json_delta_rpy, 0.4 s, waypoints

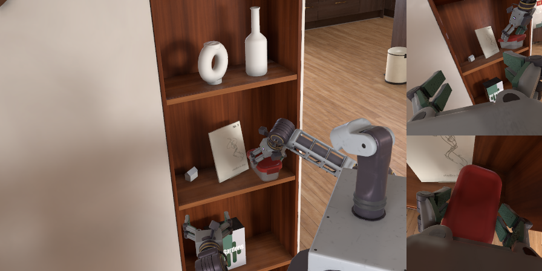R 481 -673 103, 42 -45 -79, -74 -68 -1, 97. L 531 -233 107, 46 -89 0, -89 -46 1, 112. Camera -48 866 1024, 41 -80 -44, -90 -43 -7

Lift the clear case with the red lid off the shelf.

{"right": {"position": {"x": 25.5, "y": 158.5, "z": 32.5}, "rotation": {"roll": 0.2, "pitch": -0.1, "yaw": -6.7}, "grip": 0.76}, "left": {"position": {"x": 0.3, "y": -0.6, "z": -0.2}, "rotation": {"roll": 0.1, "pitch": 0.0, "yaw": 0.0}}}
